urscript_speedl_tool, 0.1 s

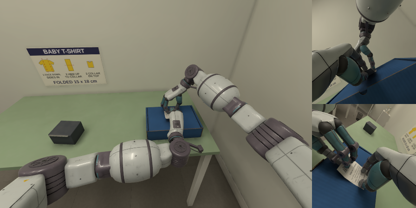R 96 506 660, 1 100 0, -100 1 -8, 24, tips 22 36 154, 30 81 155, 5 81 154. L 102 498 573, -2 59 81, 4 81 -59, 5, tips 21 -49 151, 30 -74 154, 7 -76 154. Base. Head -5 35. Camera 1382, 0 57 82, 100 0 0

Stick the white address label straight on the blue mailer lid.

speedl(in_tool([0.000, 0.000, 0.000, 0.00, 0.00, 0.00]), a=5) # right
rq_move(203) # right
set_thumb([0.000, 0.000, 0.000]) # right
set_index([0.000, 0.000, 0.000]) # right
set_middle([0.000, 0.000, 0.000]) # right
speedl(in_tool([0.000, 0.000, 0.000, 0.00, 0.00, 0.00]), a=5) # left
rq_move(245) # left
set_thumb([0.000, -0.013, -0.001]) # left
set_index([0.000, 0.000, 0.000]) # left
set_middle([0.000, 0.000, 0.000]) # left
set_base([0.000, 0.000, 0.00])
set_head([0.00, 0.00])
